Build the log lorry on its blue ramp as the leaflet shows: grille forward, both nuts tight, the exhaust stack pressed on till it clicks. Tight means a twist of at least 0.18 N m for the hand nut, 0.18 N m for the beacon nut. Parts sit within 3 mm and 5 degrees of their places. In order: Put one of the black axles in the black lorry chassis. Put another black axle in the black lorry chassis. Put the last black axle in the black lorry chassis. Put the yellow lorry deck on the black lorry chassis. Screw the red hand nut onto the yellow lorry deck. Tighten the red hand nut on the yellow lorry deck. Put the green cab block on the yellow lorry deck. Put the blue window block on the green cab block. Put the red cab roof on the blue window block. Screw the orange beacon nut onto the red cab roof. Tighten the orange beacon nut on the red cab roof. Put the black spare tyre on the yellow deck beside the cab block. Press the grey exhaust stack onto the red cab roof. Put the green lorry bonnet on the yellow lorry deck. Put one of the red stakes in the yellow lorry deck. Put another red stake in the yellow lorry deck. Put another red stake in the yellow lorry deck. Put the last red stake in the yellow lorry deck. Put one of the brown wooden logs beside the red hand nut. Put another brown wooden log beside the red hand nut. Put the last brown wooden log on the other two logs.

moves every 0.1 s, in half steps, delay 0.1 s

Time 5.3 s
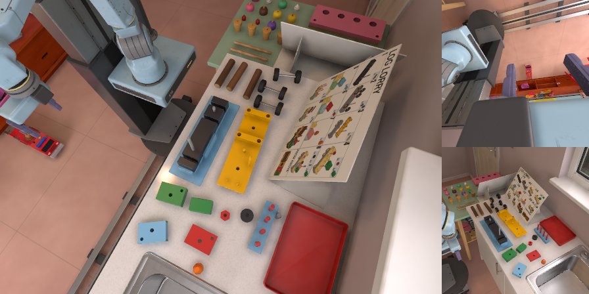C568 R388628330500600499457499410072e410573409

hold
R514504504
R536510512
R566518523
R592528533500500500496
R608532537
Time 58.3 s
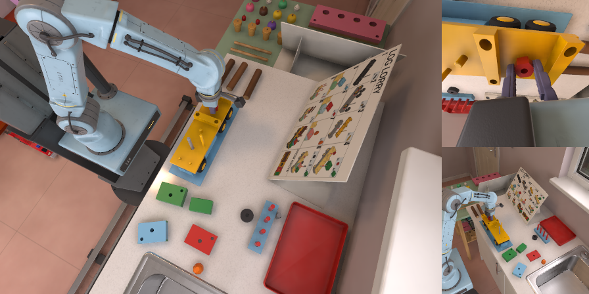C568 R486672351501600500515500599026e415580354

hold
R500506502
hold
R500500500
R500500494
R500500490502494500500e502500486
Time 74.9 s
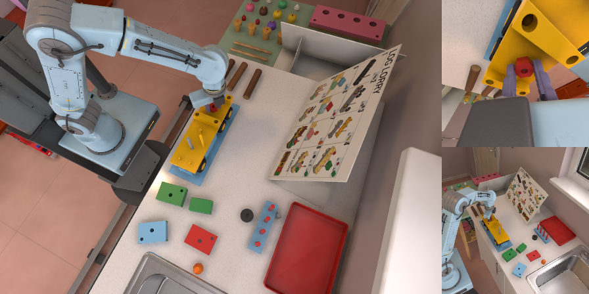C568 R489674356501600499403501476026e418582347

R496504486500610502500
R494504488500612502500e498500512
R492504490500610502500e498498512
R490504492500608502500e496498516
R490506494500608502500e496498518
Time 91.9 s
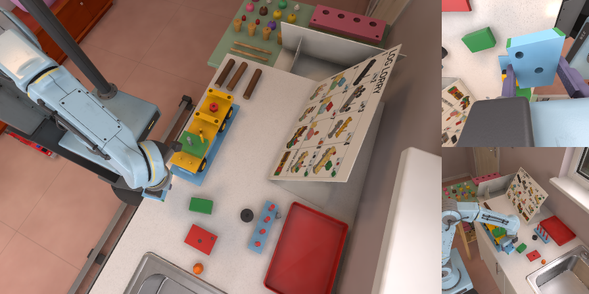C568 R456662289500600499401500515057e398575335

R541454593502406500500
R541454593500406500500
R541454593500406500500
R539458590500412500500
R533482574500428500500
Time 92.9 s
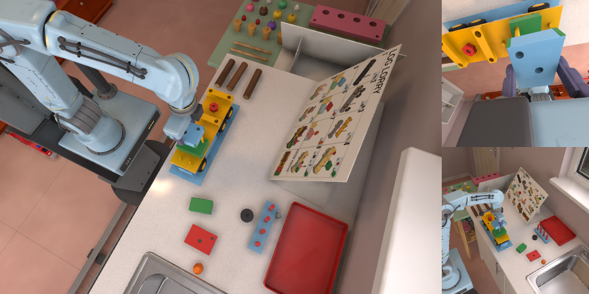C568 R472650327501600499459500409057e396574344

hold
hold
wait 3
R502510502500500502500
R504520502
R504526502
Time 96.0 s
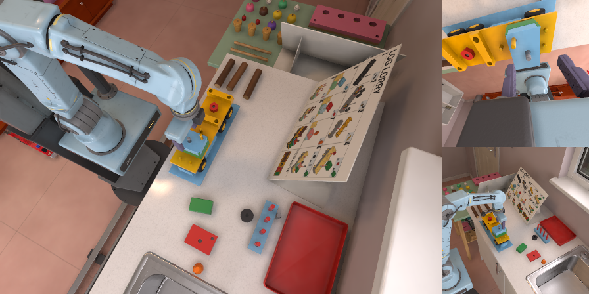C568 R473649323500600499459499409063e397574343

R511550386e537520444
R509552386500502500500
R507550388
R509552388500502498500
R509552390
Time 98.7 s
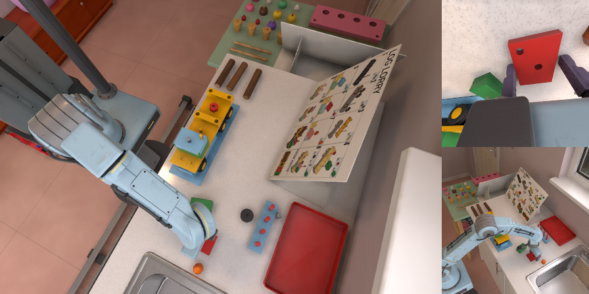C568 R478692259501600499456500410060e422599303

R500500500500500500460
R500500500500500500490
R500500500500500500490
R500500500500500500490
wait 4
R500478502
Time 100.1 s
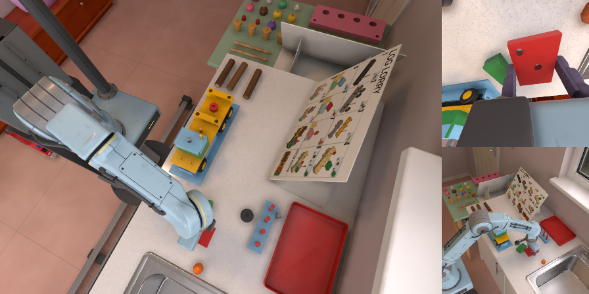C568 R477679266501600499456500410057e418592310

R493442600
R493440602
R493442600
R493440602500498500500
R493440602
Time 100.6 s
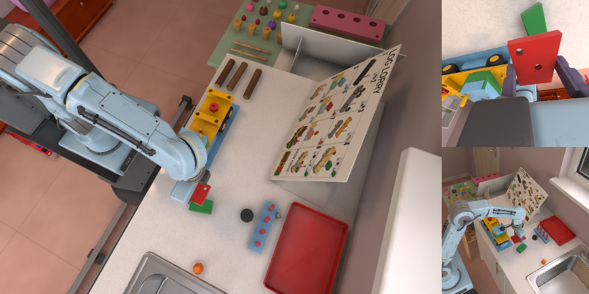C568 R475663293501600499456499410057e408580328

R493442600502498502500
R493444600
R493450596
R495482576500498500500
R497518550
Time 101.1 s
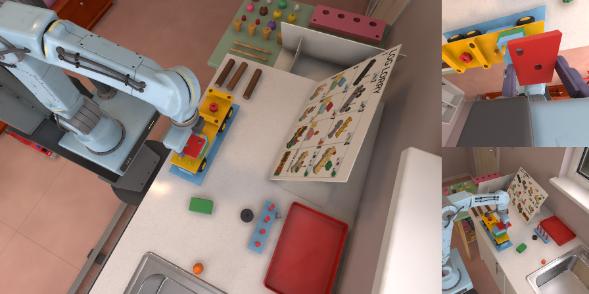C568 R473647321501600499458500409057e397574342

R498530522
R500522508
R500510500
hold
hold
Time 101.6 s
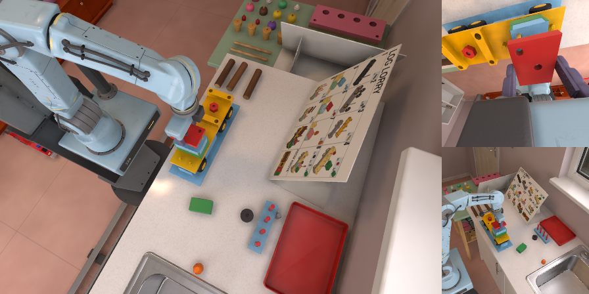C568 R473652328500600500458500409057e397574343

R500500500
hold
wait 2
R500510500
R502522500
R502528500
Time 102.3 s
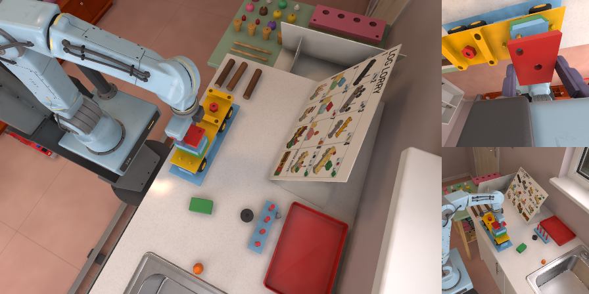C568 R473652328501600499458500409057e397574343

R500530500
R498528500
R500524500
R500514500
hold
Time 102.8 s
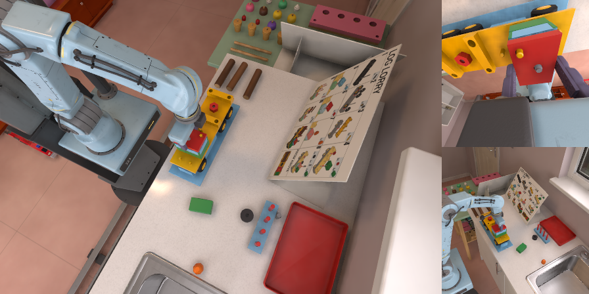C568 R473660328501600500458500409057e400575342

hold
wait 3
R500502500500500502510
R500502500500500502506
R500502500500500500500
hold
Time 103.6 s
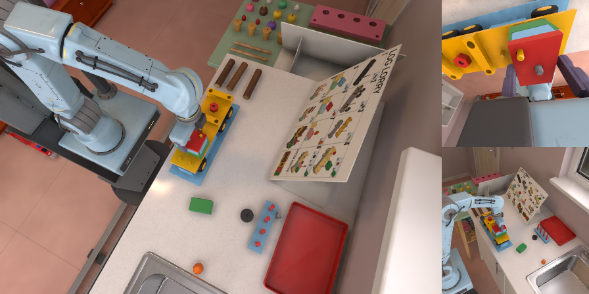C568 R473661328500600499458499409063e400575342

hold
hold
R502474502
R502450498
R500444472500496500500
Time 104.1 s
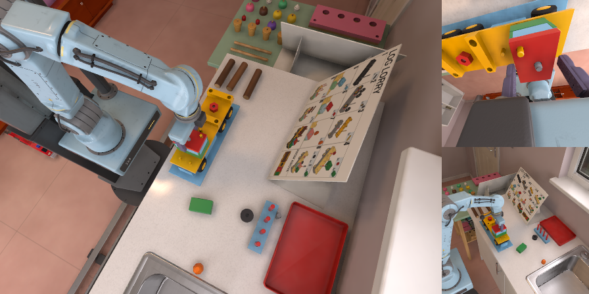C568 R473657328501600499458500409063e399575342

R501456440500490500494
R501488408500486500500
R501520390500482500493
R500536382502482500500
R498536380500482500496
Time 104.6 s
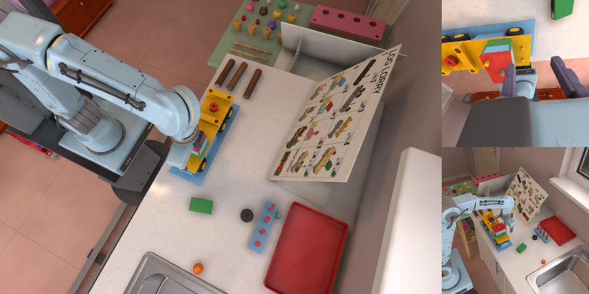C568 R473653306501600499470500405053e400576337

R498536378500482500500e529528432
R500536380500482500496
R500538380500482498500
R501536384500482498496
R500536382498482498500
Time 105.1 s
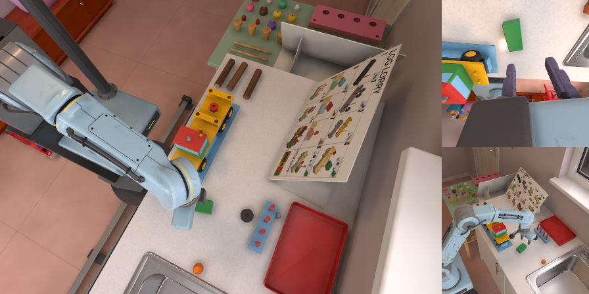C568 R473663273501600500487500401043e409584319

R500538380498482500496
R500538382500482500500
R501542388500484498500
R499552416500488498500
R501558450500492500500
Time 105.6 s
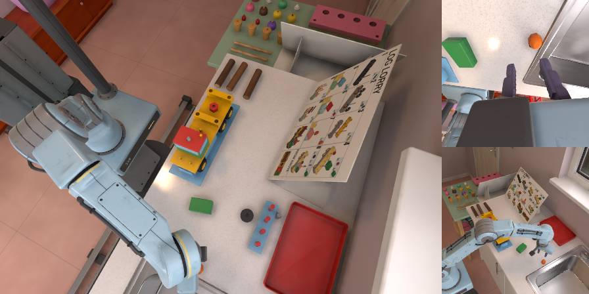C568 R473674241501600500503500400037e416599298

R504548480498496500500
R502530496
R500510502
hold
R500500500
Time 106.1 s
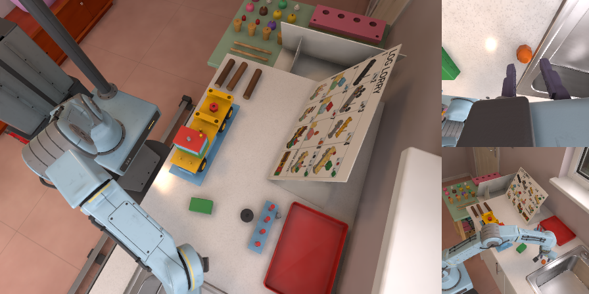C568 R473683237500600499506499400037e418605292

hold
hold
R500514500
R500528500
R500538500
R500538500
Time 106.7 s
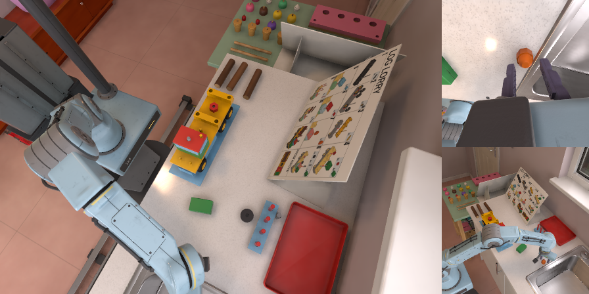C568 R473687237500600499506499400037e418606291

R500528498
R500516496
R500506496
hold
hold
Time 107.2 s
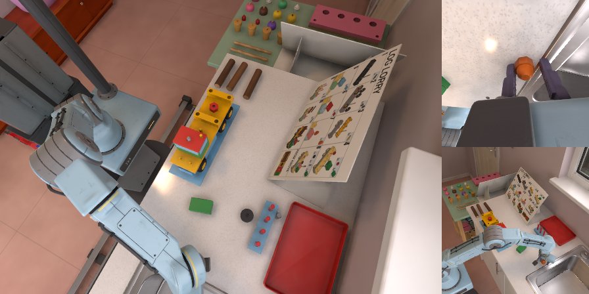C568 R473692237500600499506499400037e419609289

R500500500500500500463
hold
hold
hold
hold
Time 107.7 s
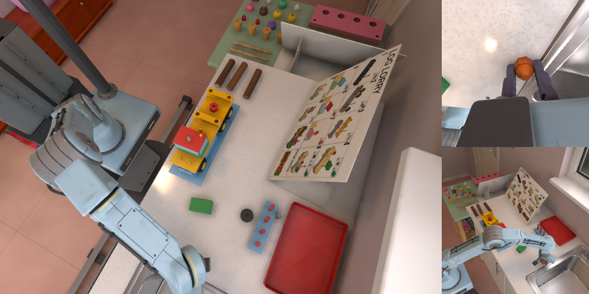C568 R473692237500600499506499400027e419609289

hold
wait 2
R500474504500498500500
R500448512500490500500
R499436540500460500500
R497436568500428500500
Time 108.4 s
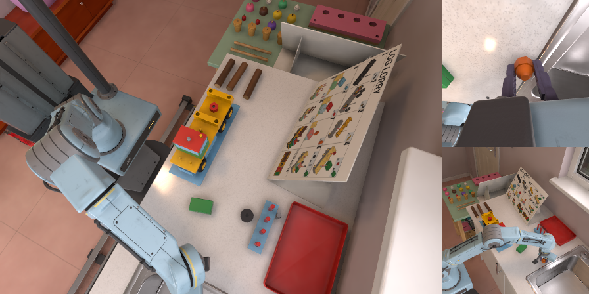C568 R473686238501600499509499400027e418606291

R495440588500408500500
R495450594500402500500
R495456596502400500500
R493454600502398500500
R493454596500400500500
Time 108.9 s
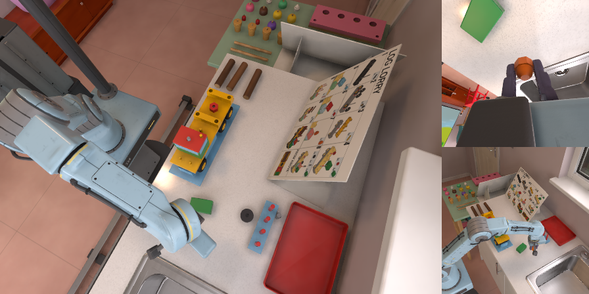C568 R472671261501600500580499440027e408591303

R495456594500402500500
R495456598502398502500
R495456596502400502500
R495456594502402500500
R495458590500406500500e470478536
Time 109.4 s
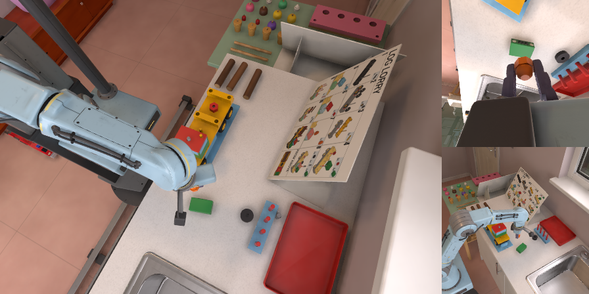C568 R470659287500600500595500532027e398581316

R497470566500432500500e478486520
R498482538502460500500e482498490
R500488526502472502500e482510462
R498490522500474500500e481516448
R500488526500474500500e481520442
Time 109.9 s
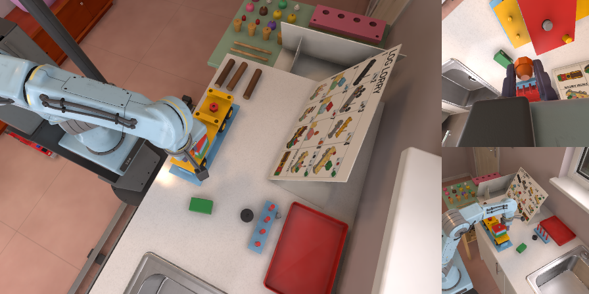C568 R469652304499600500562501579027e392579317

R498486526500474500500e485526438
R500488524500474500500e491532434
R498492524500474500500e497538432
R498498524500474500500e505542434
R498504524500474500500e513552430
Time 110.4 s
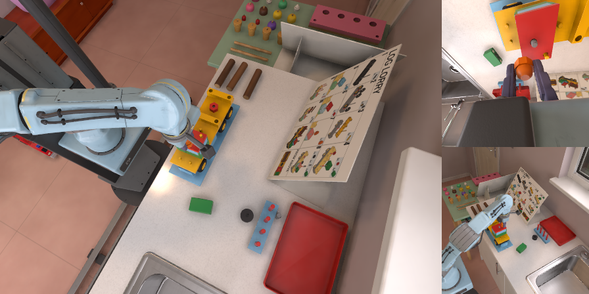C568 R469649311500600499540501592027e389586300

R498506526500474500500e525568422
R500508522500478500500e533580420
R500512510500488500500e527560446
R500516504e516532472
R500510502
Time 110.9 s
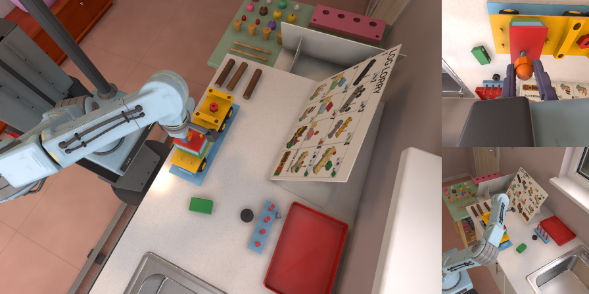C568 R469651316500600499520501598027e395603282

R500504500
hold
hold
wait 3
R500510500
R500518502
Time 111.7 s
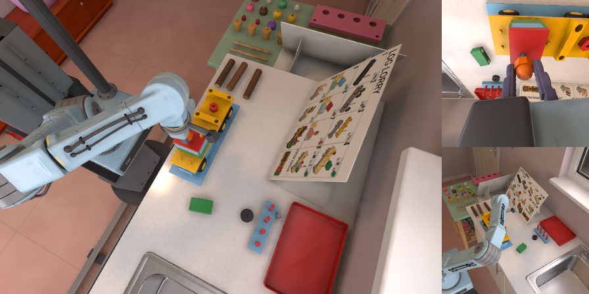C568 R469652316500600499520501598027e396605280

R500518502502500502500
R500512500
hold
hold
hold
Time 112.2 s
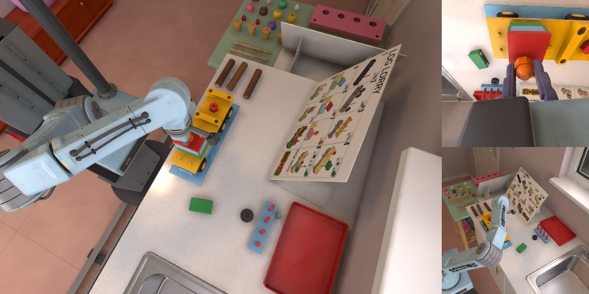C568 R469655317499600500520500598027e396606279

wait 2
R498502500500522498500
R494500502500548498500
R492502504500574498500e476462530
R492502506500594498500e465424568
R492502508500602500500e467416586
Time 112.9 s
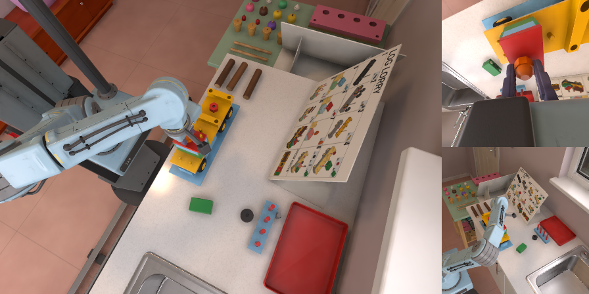C568 R467655317500600500559500581027e394602282

R494502510500602500500e479438570
R496502510498604498500e489460552
R498502512500604500500
R500502512500602500500
R502502512498608500500
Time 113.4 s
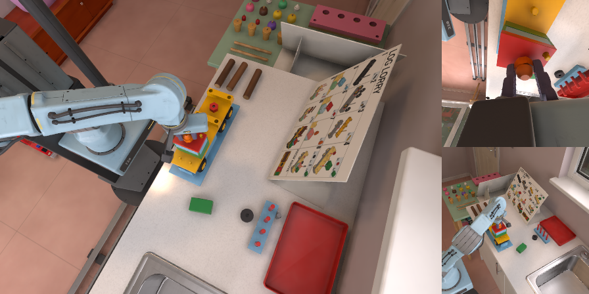C568 R466655320500600500600500496027e389587299

R506502512498608500500e505474548
R508502510500608500500
R510502508500606500500
R512502506498608500500
R512502504500608500500e514488538
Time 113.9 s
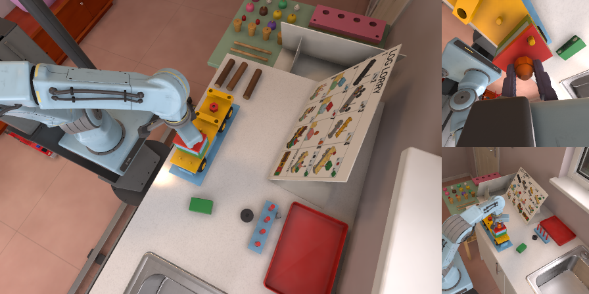C568 R468655323501600500549500413027e390580313

R512502502500608500500e514492530
R512502500498608502500e516494530
R512502496500610502500e516496526
R510502494500608500500e514496522
R508504492500608502500e514496518
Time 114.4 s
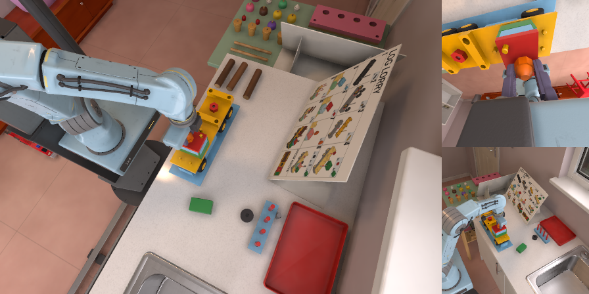C568 R471655323501600500450500413027e393577322

R508504490500608502500e512498516
R506504490500608502500e510500514
R502504488500606502500e508498512
R500504488500606500500e506498512
R496506488500606502500
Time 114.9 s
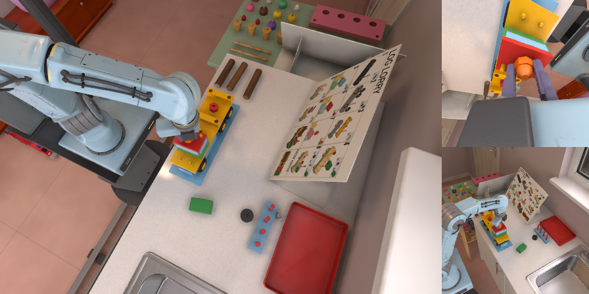C568 R473655320501600499400501498027e396577327

R494506490500606502500
R492506490500606500500
R490506492500606500500
R490506494500606502500
R488506496500604500500
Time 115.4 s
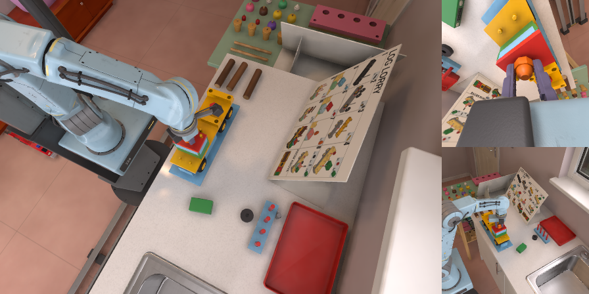C568 R471655317500600500446501584027e396575332

R488506498500602500500e494496508
R488506500500602500500
R490506502500588500500
R492506502500564500500
R496506502500544500500
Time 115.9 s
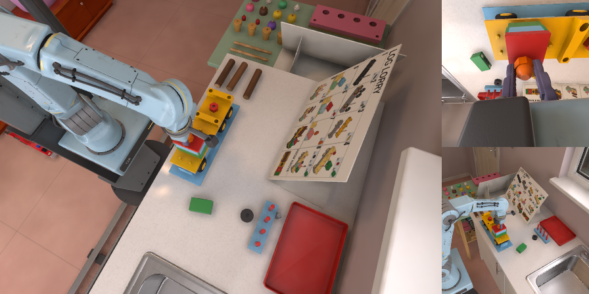C568 R468656317501600500532500595027e395574336

R498506502500524500500e502500512
R500506500500508500500
R500506500
hold
hold
R500506500500498500510
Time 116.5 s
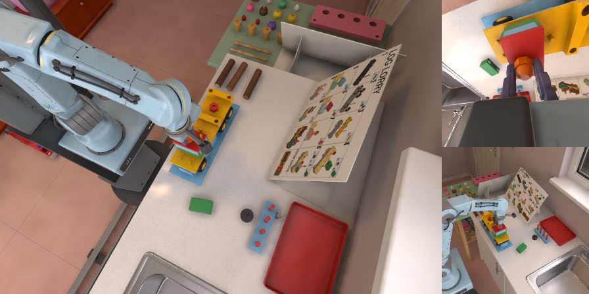C568 R468656317501600500547500588027e395574338

R500506500500498500508
hold
R500500502500500500500
R500500500
R498500496
R498498494500488500500
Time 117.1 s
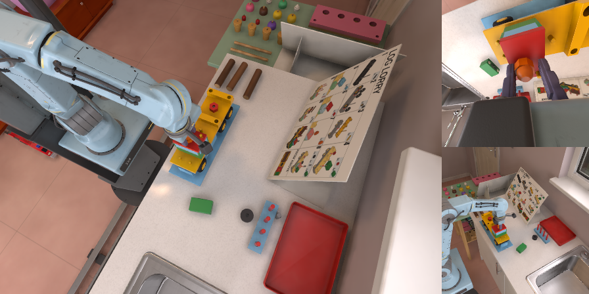C568 R468656317500600500547500588035e395574338

R502498494500468500500
R508500496500442500500
R514502498500416500500
R516502500500400500500
R516500502500396502500
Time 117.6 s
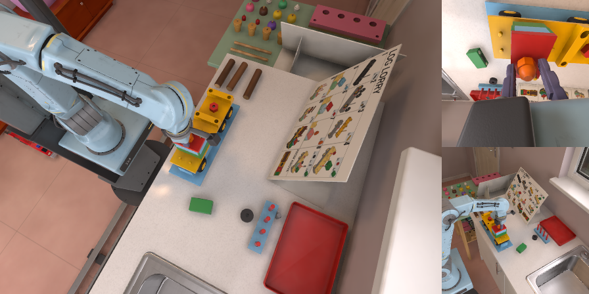C568 R469656316501600500506500600035e396575336

R514500506500396500500
R512500510502396500500
R510500510500394500500e504504480
R510500512500394500500
R506500514500392500500
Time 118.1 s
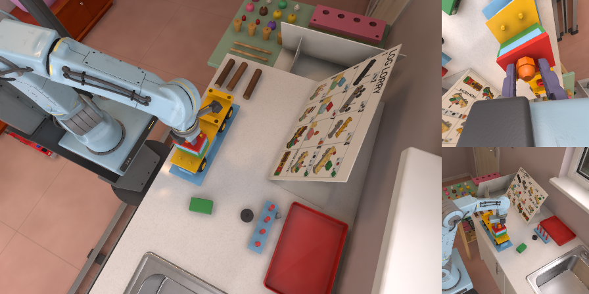C568 R473656317500600500419500559035e398576332

R504500518500390500500
R500498516500390500500
R496498516500392500500
R494500514500396500500e492502486
R492500512500396500500e490502484
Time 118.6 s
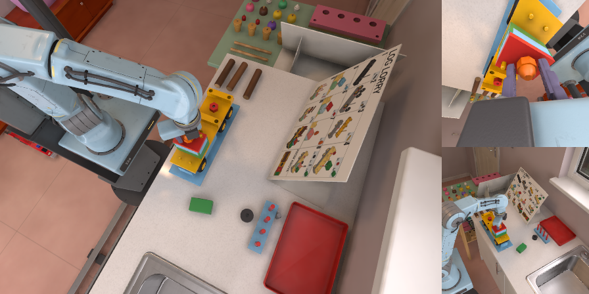C568 R473656322500600500408500461035e397576330

R488500510500396500500e488500488
R486498508500396500500e486500490
R486500506500394500500e486500488
R484500502500396500500e486500486
R484500500500396500500e484502482
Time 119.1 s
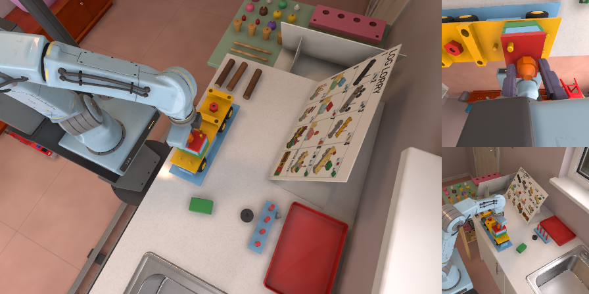C568 R470656324500600500483500402035e393576326

R486500496500396500500
R486500492500394500500
R488500490500396500500
R490500488500396500500e487512456
R492502486500394500500e487518448
